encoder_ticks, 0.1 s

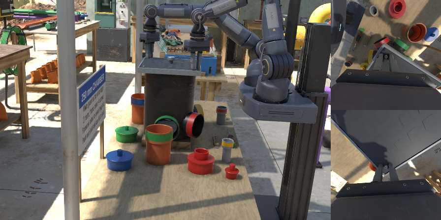R joints -13 59 2 37 -22 89 -132, 645 -122 1071, 0 0 -100, 55 84 -1, 17. L joints -72 39 -71 103 19 65 115, 410 115 1074, -1 0 -100, 88 47 0, 17. Torso joints 563. Base. Camera 467 1897 1420, 4 -95 -30, -100 -5 4
1905,2715,2076,2474,1801,3064,549,17,1227,2495,1238,3225,2260,2791,3357,17,563,0,0,2048

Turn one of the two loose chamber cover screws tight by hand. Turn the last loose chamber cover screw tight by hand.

1920,2716,2123,2477,1761,3066,250,17,1203,2557,1166,3227,2337,2812,3591,17,563,0,0,2048
